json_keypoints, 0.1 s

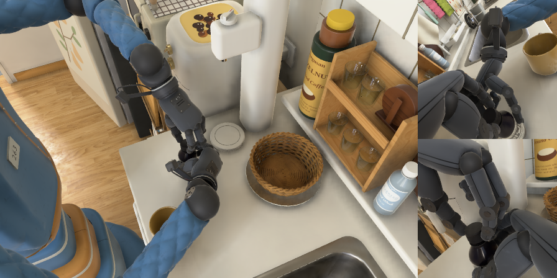R 496 -102 929, -31 72 -63, 92 40 0, 40, tips 17 17 123, 26 73 125, 6 74 124, -14 43 56. L 495 -100 990, 0 -1 -100, -46 89 -1, 23, tips 17 -25 124, 25 -65 125, 6 -63 125, -13 -40 67. Camera 378 -612 1673, 20 58 -79, 92 -38 -5
{"right": {"points": [532.5, -188.0, 1004.7, 468.2, -113.9, 929.4, 523.4, -90.1, 929.6], "thumb": [17.4, 17.3, 123.3], "index": [26.0, 73.5, 124.5], "middle": [5.6, 74.2, 124.1], "ring": [-13.6, 43.0, 56.0]}, "left": {"points": [494.9, -98.7, 1109.6, 485.2, -80.7, 989.4, 504.7, -118.6, 989.7], "thumb": [16.6, -25.1, 123.7], "index": [25.2, -65.4, 125.4], "middle": [5.6, -63.0, 124.7], "ring": [-13.1, -40.3, 66.6]}}

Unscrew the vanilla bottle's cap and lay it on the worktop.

{"right": {"points": [532.5, -188.2, 1004.4, 475.0, -111.2, 929.0, 516.5, -93.4, 929.1], "thumb": [19.4, 48.3, 115.2], "index": [25.0, 56.7, 120.7], "middle": [5.6, 59.2, 119.1], "ring": [-13.5, 43.0, 55.9]}, "left": {"points": [495.1, -98.8, 1109.2, 486.1, -82.1, 989.0, 504.1, -117.1, 989.3], "thumb": [16.8, -25.6, 123.0], "index": [25.2, -64.1, 125.2], "middle": [5.6, -58.0, 124.7], "ring": [-13.3, -40.3, 66.7]}}
